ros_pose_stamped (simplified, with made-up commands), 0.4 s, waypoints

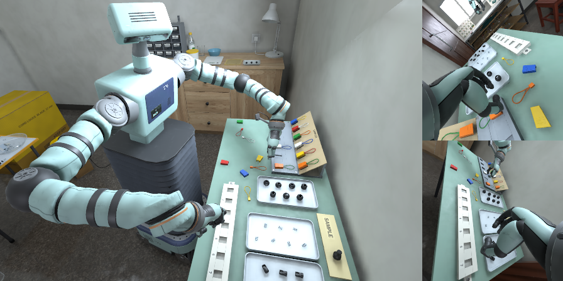R 502 -361 162, 1 0 -100, 50 87 1, 15, tips 14 20 91, 14 59 91, 5 36 62. L 562 62 76, -5 -6 -100, -27 96 -4, 9, tips 14 -24 91, 15 -54 92, 5 -37 59. Base. Camera 659 -618 688, -37 69 -62, 90 42 -6
right_pose: {position: {x: 0.5023, y: -0.3610, z: 0.1617}, orientation: {x: 0.258, y: 0.966, z: 0.003, w: 0.002}}
right_gripper: {position: 0.0149}
right_thumb: {thumb_x: 0.0139, thumb_y: 0.0200, thumb_z: 0.0909}
right_index: {index_x: 0.0144, index_y: 0.0585, index_z: 0.0913}
right_middle: {middle_x: 0.0050, middle_y: 0.0365, middle_z: 0.0621}
left_pose: {position: {x: 0.5617, y: 0.0617, z: 0.0762}, orientation: {x: 0.136, y: -0.990, z: 0.026, w: 0.029}}
left_gripper: {position: 0.0089}
left_thumb: {thumb_x: 0.0144, thumb_y: -0.0240, thumb_z: 0.0907}
left_index: {index_x: 0.0150, index_y: -0.0543, index_z: 0.0916}
left_middle: {middle_x: 0.0050, middle_y: -0.0369, middle_z: 0.0587}
base: {forward: 0.0000, left: 0.0000, turn_left: 0.000}

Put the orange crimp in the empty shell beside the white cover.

right_pose: {position: {x: 0.5022, y: -0.3606, z: 0.1610}, orientation: {x: 0.258, y: 0.966, z: 0.003, w: 0.003}}
right_gripper: {position: 0.0151}
right_thumb: {thumb_x: 0.0139, thumb_y: 0.0194, thumb_z: 0.0909}
right_middle: {middle_x: 0.0050, middle_y: 0.0365, middle_z: 0.0622}
left_pose: {position: {x: 0.5109, y: 0.0479, z: 0.0537}, orientation: {x: 0.145, y: -0.989, z: 0.039, w: 0.002}}
left_gripper: {position: 0.0088}
left_thumb: {thumb_x: 0.0144, thumb_y: -0.0239, thumb_z: 0.0902}
left_index: {index_x: 0.0153, index_y: -0.0549, index_z: 0.0914}
left_middle: {middle_x: 0.0049, middle_y: -0.0368, middle_z: 0.0626}
base: {forward: 0.0000, left: 0.0001, turn_left: 0.000}
